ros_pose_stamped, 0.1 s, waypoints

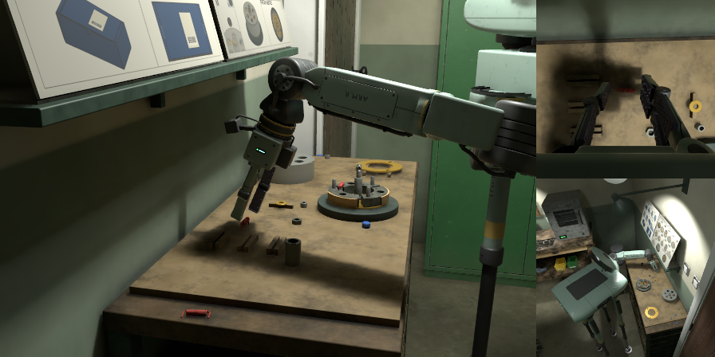R 740 -33 917, 31 -21 -93, -57 -82 0, 49. Camera 995 932 1244, -28 -92 -27, -95 30 -1
pose: {position: {x: 0.7403, y: -0.0326, z: 0.9171}, orientation: {x: 0.938, y: -0.291, z: 0.182, w: 0.058}}
gripper: {position: 0.0493}

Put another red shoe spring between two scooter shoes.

pose: {position: {x: 0.7395, y: -0.0336, z: 0.9119}, orientation: {x: 0.937, y: -0.293, z: 0.181, w: 0.057}}
